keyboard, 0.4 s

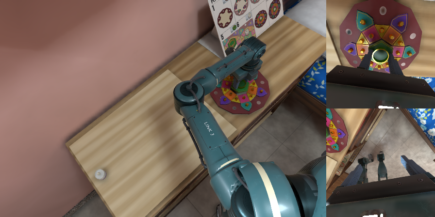R 527 615 356, 0 100 0, 100 0 5, 110. L 238 795 494, 1 100 -1, 85 0 52, 44. Base. Camera 1668, -10 89 44, 99 11 0

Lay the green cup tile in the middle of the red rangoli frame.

L> f3 x6
